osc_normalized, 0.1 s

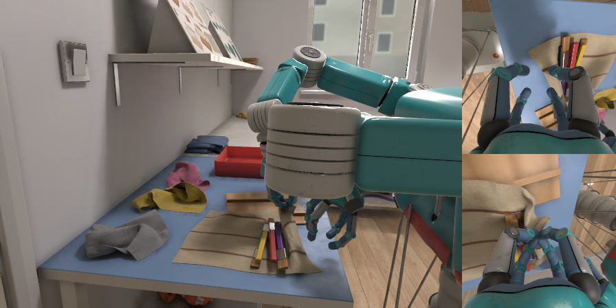R 393 -58 71, -26 0 -97, -68 71 19, 1, tips 0 -9 120, 6 0 118, 0 4 117, -7 0 119. L 323 62 62, 34 0 -94, 67 70 24, 44, tips 0 28 123, 29 0 123, 0 -29 123, -28 0 123. Base. Camera 398 663 371, 17 -95 -24, -98 -18 0

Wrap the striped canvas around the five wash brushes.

[0.000, 0.000, 0.000, 0.000, 0.000, 0.000, 1.00, 0.000, 0.000, 0.000, 0.000, 0.000, 0.000, 0.000, 0.000, 0.000, 0.000, 0.000, 0.000, 0.011, 0.007, -0.005, 0.002, 0.036, 0.000, 0.30, 0.000, 0.000, 0.000, 0.000, 0.000, 0.000, 0.000, 0.000, 0.000, 0.000, 0.000, 0.000, 0.000, 0.000, 0.000]
